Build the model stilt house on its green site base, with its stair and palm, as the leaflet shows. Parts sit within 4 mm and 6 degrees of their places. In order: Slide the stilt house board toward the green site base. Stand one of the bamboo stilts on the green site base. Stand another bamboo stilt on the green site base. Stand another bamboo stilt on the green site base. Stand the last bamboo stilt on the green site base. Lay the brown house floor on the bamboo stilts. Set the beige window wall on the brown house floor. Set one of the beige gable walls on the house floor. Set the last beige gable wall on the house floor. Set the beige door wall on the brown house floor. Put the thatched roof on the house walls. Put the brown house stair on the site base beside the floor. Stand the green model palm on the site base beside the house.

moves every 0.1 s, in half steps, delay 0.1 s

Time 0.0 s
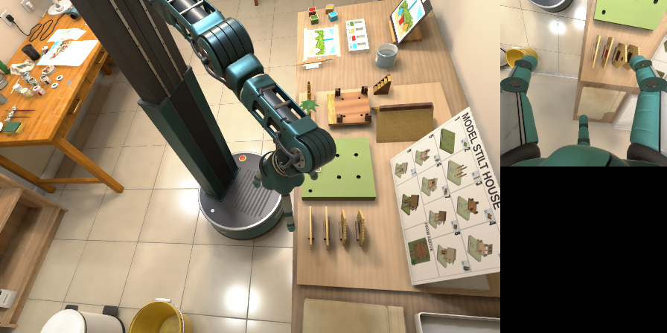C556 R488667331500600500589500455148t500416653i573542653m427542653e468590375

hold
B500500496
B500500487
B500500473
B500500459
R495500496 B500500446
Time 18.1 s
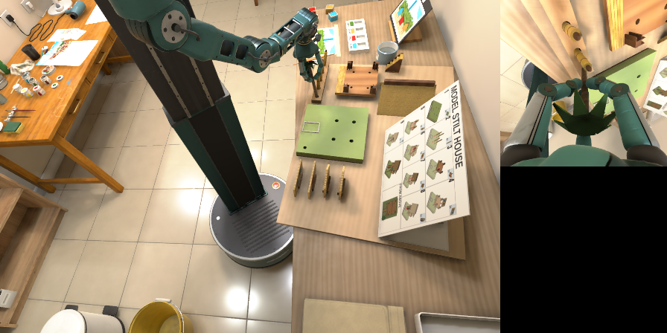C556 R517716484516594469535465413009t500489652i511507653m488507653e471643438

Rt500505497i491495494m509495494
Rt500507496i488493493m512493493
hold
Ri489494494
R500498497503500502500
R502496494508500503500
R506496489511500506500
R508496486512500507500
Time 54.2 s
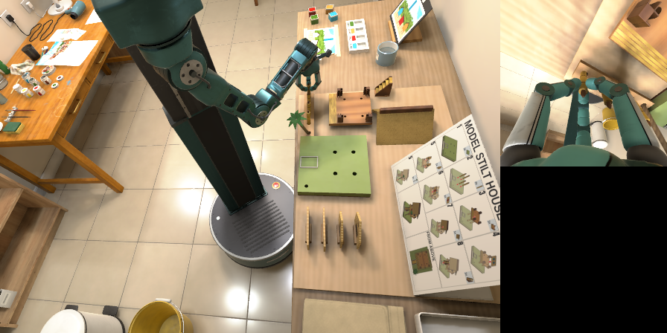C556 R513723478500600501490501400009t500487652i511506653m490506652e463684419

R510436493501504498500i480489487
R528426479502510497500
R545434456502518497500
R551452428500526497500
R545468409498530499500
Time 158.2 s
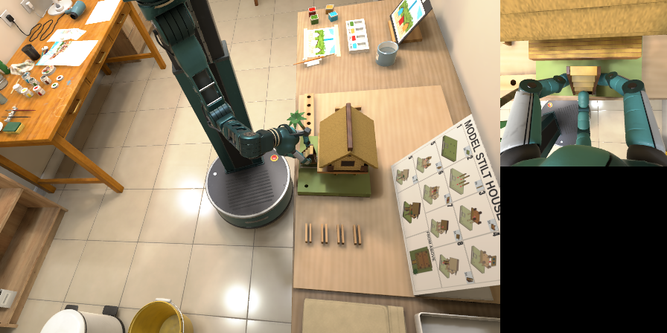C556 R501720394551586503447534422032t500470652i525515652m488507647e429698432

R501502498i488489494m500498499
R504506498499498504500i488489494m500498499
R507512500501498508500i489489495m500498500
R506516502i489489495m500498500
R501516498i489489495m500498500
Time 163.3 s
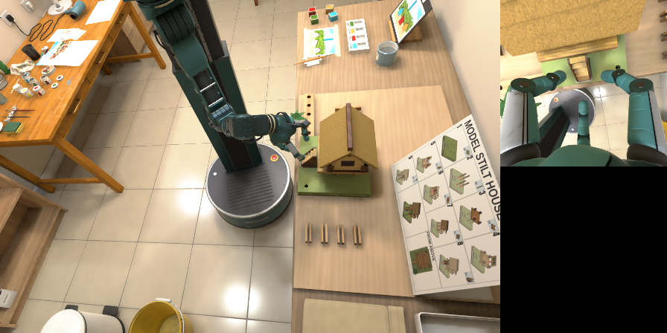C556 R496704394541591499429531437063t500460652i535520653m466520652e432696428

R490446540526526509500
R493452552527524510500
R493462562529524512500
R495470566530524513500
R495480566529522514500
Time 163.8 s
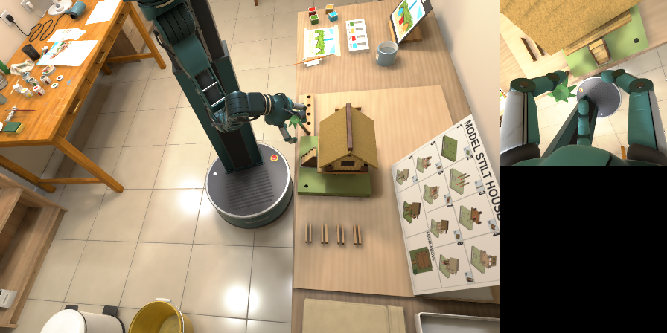C556 R494694406534593511415536461063t500460652i535520653m466520652e434696427

R498490563528520513500
R505512551519514512500
R508530533510506507500
R505526516
R501512506
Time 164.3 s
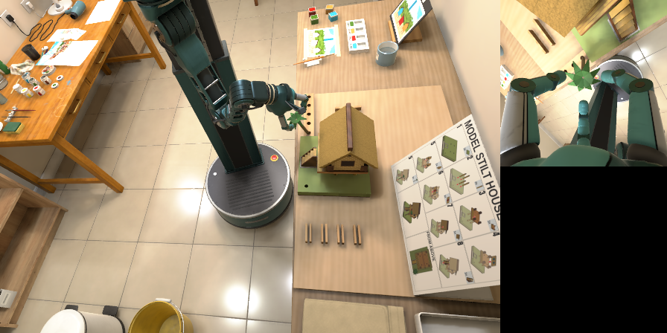C556 R495695419527593523408532477063t500460652i535520653m466520652e434697433

hold
hold
Rt500497500i502501500m497502500
Rt500491500i507504500m492505500
Rt500487500i511506500m489507500
Rt500490500
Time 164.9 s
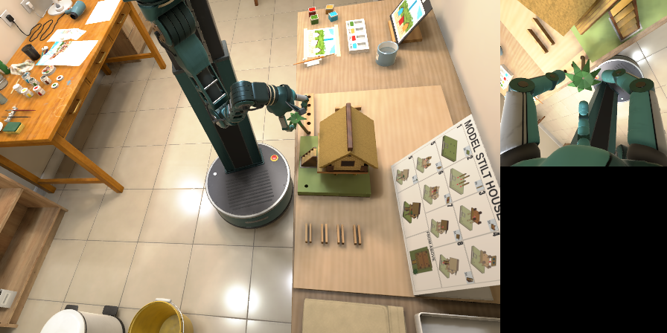C556 R495696419528593523408533477069t500457652i537521653m463521652e433698434

hold
hold
R502504501
R510526507500502500500
R516552512
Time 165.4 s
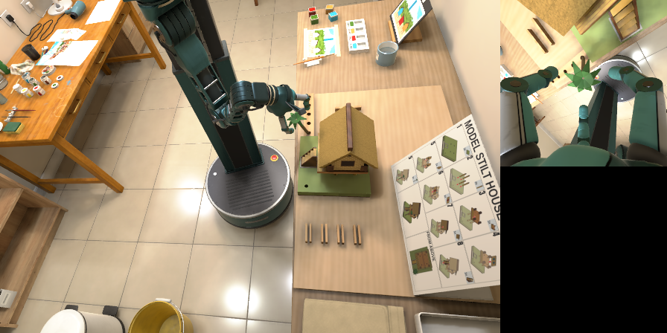C556 R495697420528593523408533477089t500447652i545526653m455526652e432698435

R522572517501502498500
R523578520
R520568517
R514550511
R508526506
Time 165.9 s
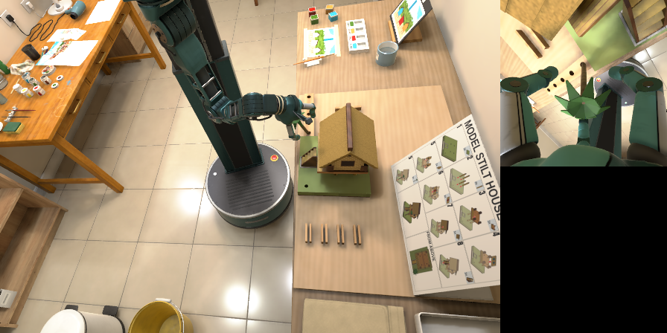C556 R500714424528593523408533478089t500447652i545526653m455526652e425700444

hold
R500500500
hold
Rt500503500i498499500m503499500
R500500500t500505500i496498500m504497500
Rt500505500
Rt500505500i496498500m504498500
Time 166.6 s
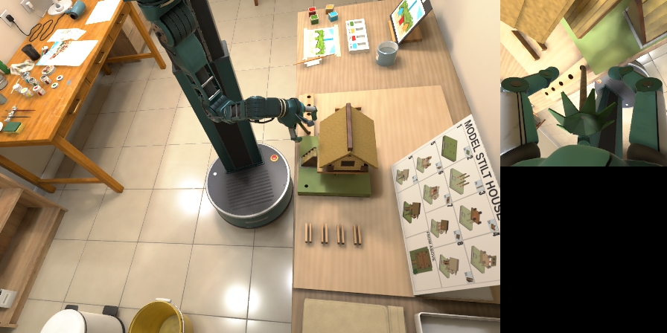C556 R501716424529593523408533479083t500450652i543525653m457525652e425701445

Rt500505500i496497500m504498500
Rt500505500i496497500m504498500
Rt500505500i496497500m504498500
Rt500505500i496497500m504498500
Rt500505500i495497500m504498500
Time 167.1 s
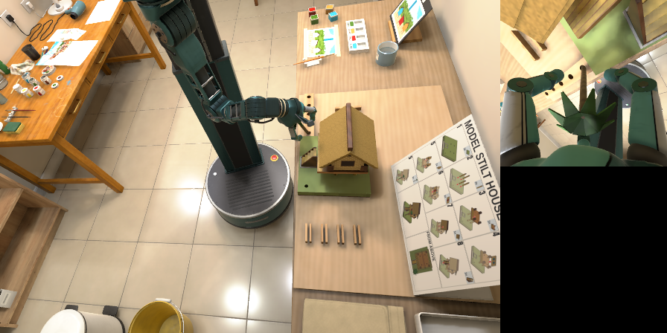C556 R501716424529593523408533479070t500458652i538522653m462522652e425701445

Rt500505500i495497500m504498500
Rt500505500i495497500m504498500
Rt500505500i495497500m504498500
Rt500505500i495497500m504498500
Rt500505500i495497500m504498500
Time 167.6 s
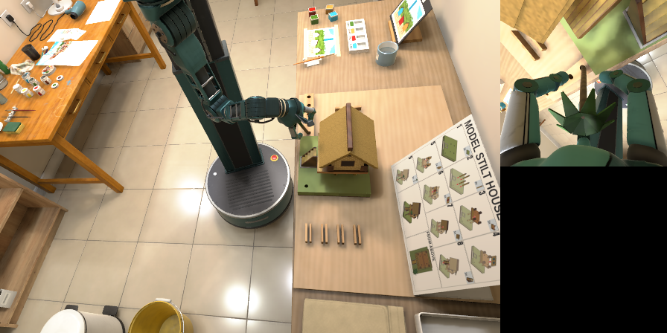C556 R501716424529593523408533479055t500466652i531518653m468519652e425701445

Rt500505500i495497500m504498500
Rt500505500i495497500m504498500
Rt500505500i495497500m504498500
Rt500505500i495497500m504498500
Rt500505500i495497500m504498500
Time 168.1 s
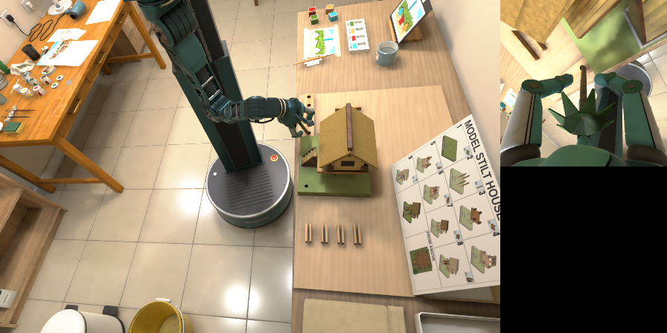C556 R501716424529593523408533479040t500474652i523513653m473515652e425701445

Rt500505500i495497500m504498500
Rt500505500i495497500m504498500
Rt500505500i495497499m504498500
Rt500505500i495497499m504498500
Rt500505500i495497500m504498500
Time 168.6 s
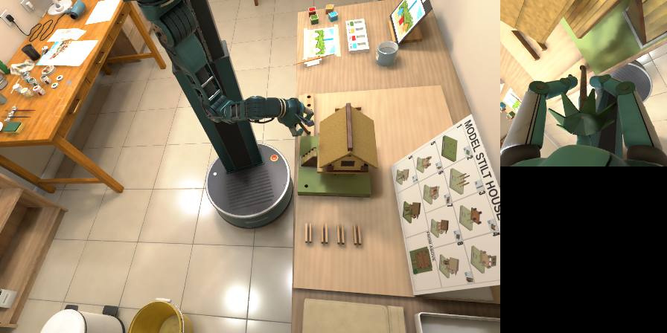C556 R501716424529593523408533479026t500481652i517510653m478512652e425701445

Rt500505500m504498500
Rt500505500i496498500m504498500
Rt500505500i495497500m504498500
Rt500501500m504498500
Rt500499500i499500500m504498500
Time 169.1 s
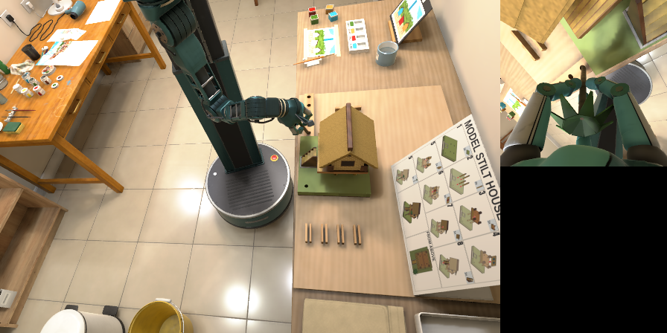C556 R501716424529593523408534479011t500488653i510506653m484509652e425701445

Rm504498500
Rm504498500
Rt500505498i495497498m503498498
Rt500511495i488493493m510494494
Rt500513494i485491491m513492492
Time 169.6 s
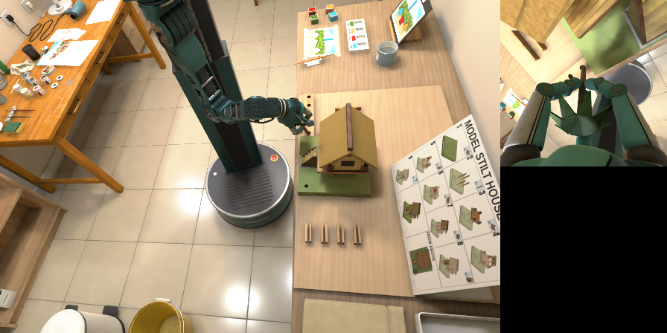C556 R501716424529593523408533479008t500487653i508505652m488507652e425701445

Rt500512494m513492492
Ri488493492
R500500500499500502500m513492492
R503500502496500505500
R506498505493500510500
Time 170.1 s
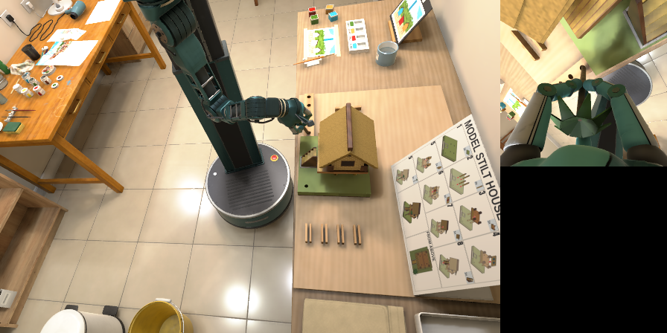C556 R501716424528593523408533478006t500489652i507504651m488507652e425701445

R508496509492500511500
R508496509492500511500
R510496507491500508500
R510498507491500508500
R508498509493500510500
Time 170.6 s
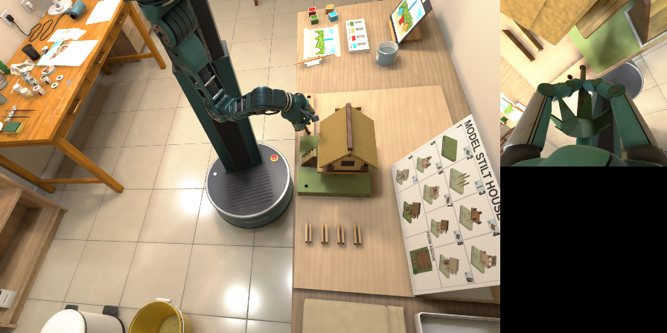C556 R503716426520597516406524477006t500489652i507504651m488507652e429700444

R508498509493500510500i489493493m512491492
R510498507492500511500m512491492
R510498507492500511500m512491492
R510498507493500510500i489493493m512491492
R508498509493500510500i489493493m512491492
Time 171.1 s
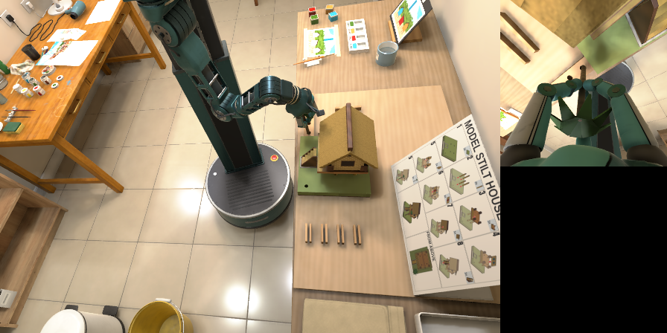C556 R505715428510599509404512475006t500489652i507504651m488507652e435699443

R510498507491500508500i489493493m512491492
R510498507491500508500i489493493m512491492
R510498507492500511500i489493493m512491492
R510498507493500510500i489493493m512491492
R505500506495500506500i489493493m512491492
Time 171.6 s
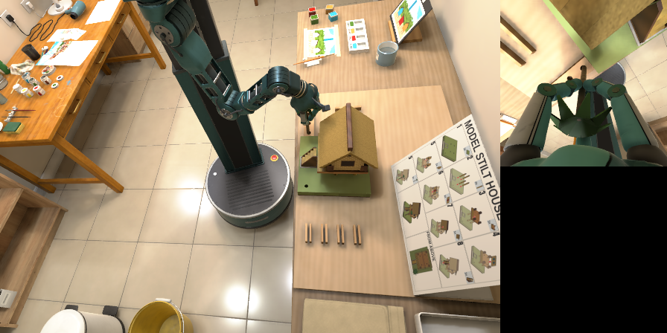C556 R507715430502600501403502475006t500489652i507504651m488507652e441697443

Ri489493493m512490492
R500498500i489493493m512490492
Ri489493493m512490492
R498494499i489493493m512490492
R500474500i489493493m512490492
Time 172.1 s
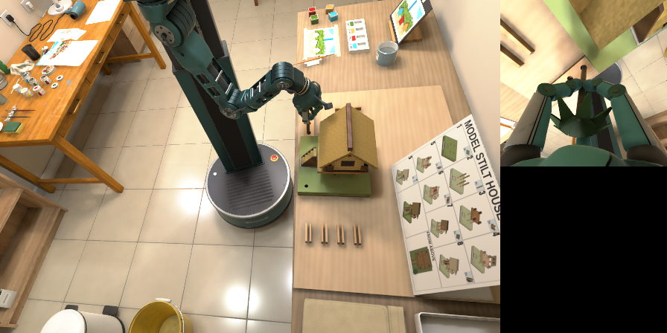C556 R508715430500600500403500475006t500489652i507504651m488507652e442697443

R500450497501500498500i489493493m512490492
R495436486500508493500i489493493m512490492
R487438470501516486500i489493493m511490492
R473452450501526486500m511490492
R459468432501532488500m511490492
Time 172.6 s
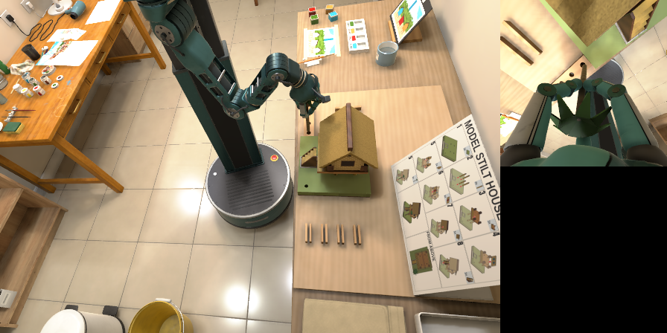C556 R507703427505600500402505480006t500489652i507504651m488507652e445695440

R449476422501534488500m511489493
R447476418498534489500t499513493i487492492m513488491
R451476411496534492500t499515492i486491491m515487490
R461480406494532498500t499516491i484490489m517486488
R480486400494530505500t499516491i484490489m517486488
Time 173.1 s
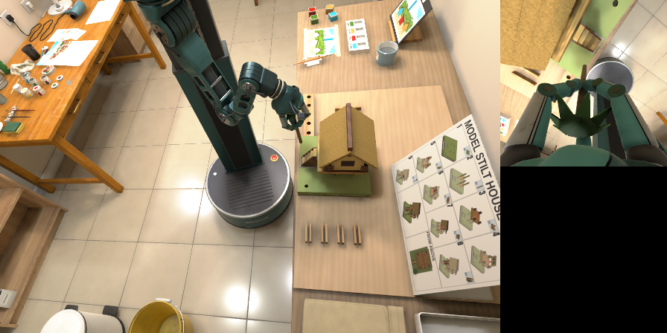C556 R494695405516599496402516512005t500489652i507504651m488507651e440695432

R499496397496528512500t499516491i484490489m517486488
R519508397501524516500t499514492i486491491m515487490
R533518402508520516500t499516491i484490489m517486488
R537530413510516513500t499516491i484490489m517486488
R534540428510512510500t499516491i484490489m517486488
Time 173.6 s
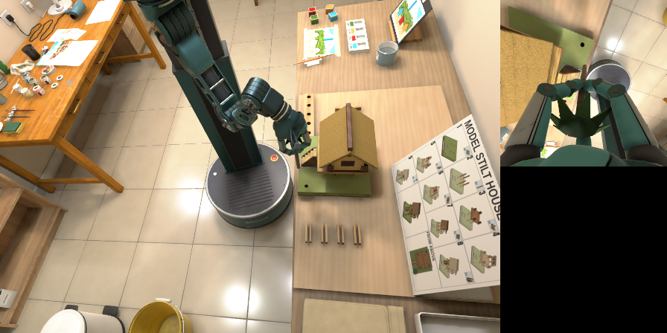C556 R496696379504600496406505533005t500489652i507504651m488507651e448688418

R524544455505508506500t499516491i484490489m517486488
R513542480t499516491i484490489m517485488
R504528498t499516491i484490489m516485488
R500512503t499512494i491494494m511489492
Ri491494494m511489492
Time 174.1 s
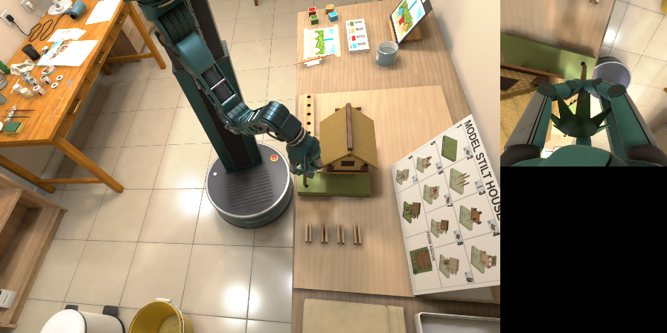C556 R500705371499600500408499538005t500489652i507504651m488507651e449687417

Ri491494494m511489492
R501500498501500498500t499512493i490493494m511488492
R498504496502498494500t499512493i490493494m511488492
R495510494503498490500t499512493i490493494m511488492
R495514496502498491500t499512494i490493494m511488492
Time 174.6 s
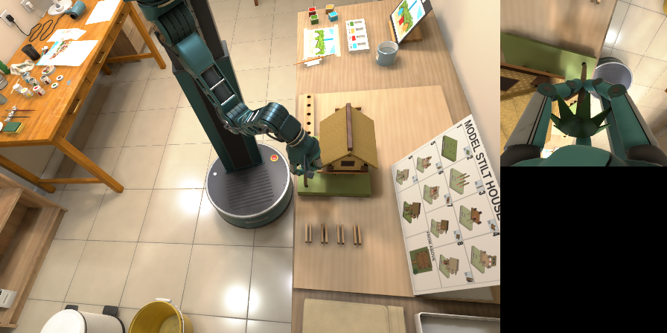C556 R500706370502600500407502537006t500489652i507504652m488507651e447688417

R498516499t499512494i490493494m511488492
R500520500t499512494i490493495m511488492
R500524500t499512494i490493495m511488492
R500524500t499512493i491493494m511488492
R500520500t499512493i491494494m511488492
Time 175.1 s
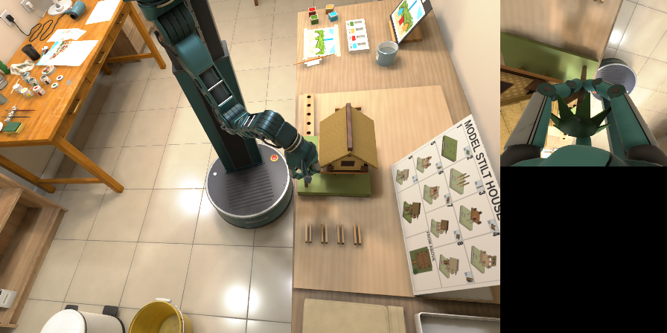C556 R500711370505600501407504537006t500489652i507504652m488507652e444690419

R500514500t499512493i491494494m511488492
R500508500t499512494i491494494m511488492
R500504500t499512494i491494495m511488492
Rt499512494i491494495m511488492
Rt499512494i491494495m511488492
Rt499514493i489492493m513487491
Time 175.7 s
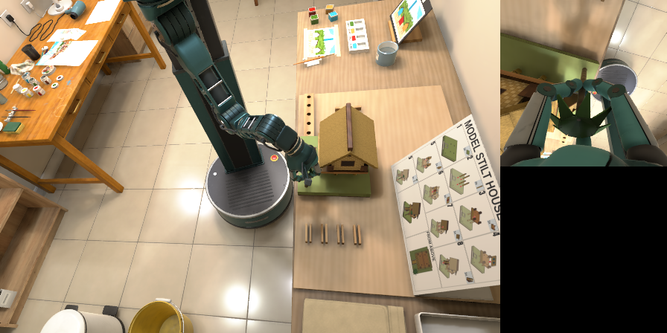C556 R500714370505600501407505537007t500488652i507504652m488507652e444690419

Rt499511494i490494494m511490493
Rt500504498i497498498m504496498
Rt500499500i501500500m499500500
Rt500499500i501501500m499501500
Rt500498500i502501500m498501500
Rt500498500i502501500
Rt500494500i506504500m495503500
Rt500489500i512507500m490506500
Rt500485500i516509500m486508500
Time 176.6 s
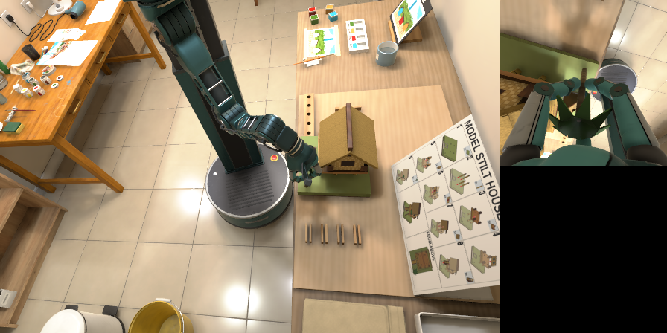C556 R500714370505600501407504537017t500483652i512507652m484509652e444690420

Rt500483500i518510501m484509501
Rt500482500i518510501m483510501
Rt500482500i517510500m483510500
Rt500483500i516509500m484509500
Rm490506500
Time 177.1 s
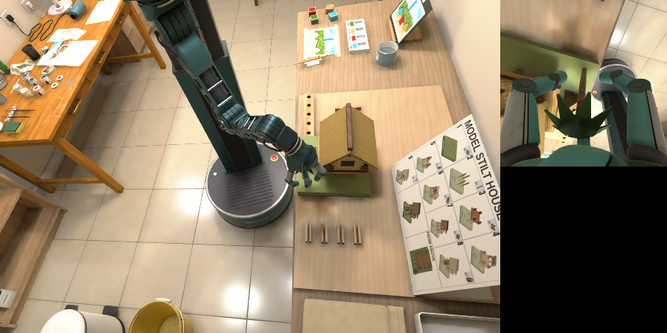C556 R500714370505600501407504537072t500456653i537521653m460523653e444690420

Rt500494500m497502500
hold
hold
R500494500
R500488500
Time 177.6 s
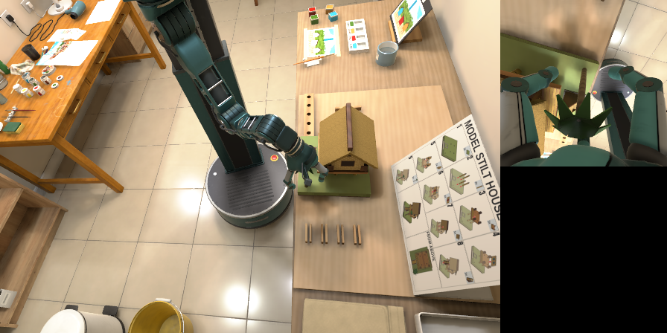C556 R500714370505600501407504537089t500448653i545526653m454526653e444690420

R500484500
R498478499
R498464499
R497448500
R496426499
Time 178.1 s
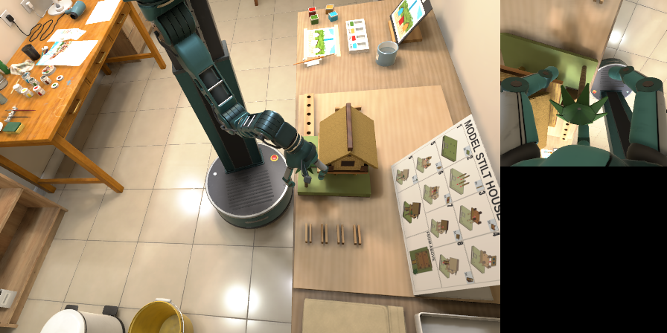C556 R500707370505600501407505537089t500448653i545526653m454526653e446688417

R495412496
R495408484498498493500
R494414468497496488500
R494424458496496482500
R492438457497498480500
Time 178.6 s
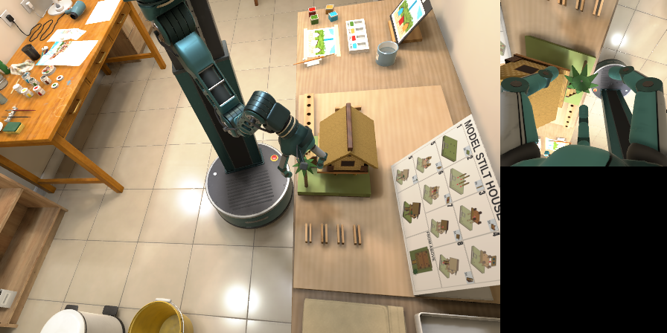C556 R498685365511599499407511535089t500448653i545526653m454526653e450679405

R494458468500502483500
R498472483503504490500
hold
R501496498501502498500
hold
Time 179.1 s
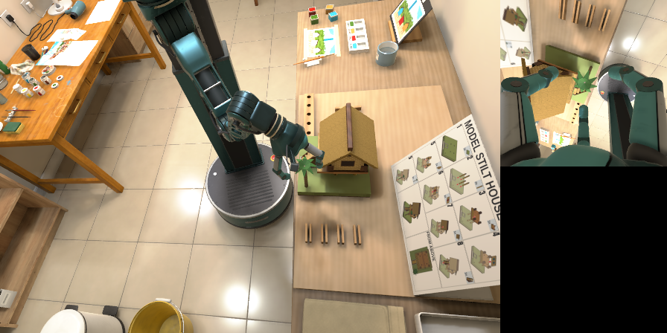C556 R498677360521598499409520536089t500448653i545526653m454526653e448677401

hold
hold
hold
hold
hold
